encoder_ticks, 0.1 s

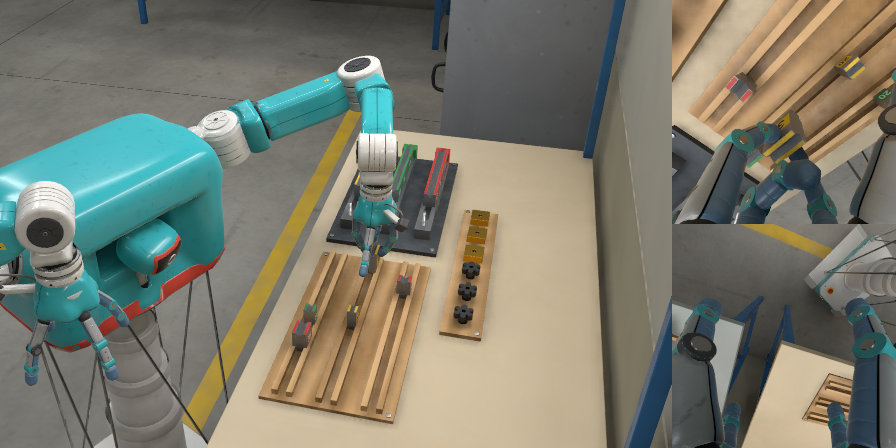R joints 115 81 -76 108 123 -105 -34, 375 -294 1144, 0 0 -100, 0 100 0, 126, tips 0 -73 123, 72 0 123, 0 72 123, -72 0 123. L joints 94 81 -79 113 -74 87 -12, 421 313 990, 1 -1 -100, 44 -90 1, 72, tips 0 102 102, 13 0 125, 0 17 79, -14 0 126. Torso joints 384. Base. Camera 1140 -657 1871, -53 63 -56, 77 64 0
3354,2971,1186,3282,3446,857,1663,126,0,-73,123,72,0,123,0,72,123,-72,0,123,3116,2964,1153,3339,1206,3039,1915,72,0,102,102,13,0,125,0,17,79,-14,0,126,384,0,0,2048

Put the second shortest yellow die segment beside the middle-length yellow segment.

3354,2972,1186,3282,3445,858,1663,126,0,-73,123,72,0,123,0,72,123,-72,0,123,3093,3074,1165,3417,1219,3037,1880,72,0,103,102,2,0,120,0,17,79,-2,0,121,385,0,0,2048
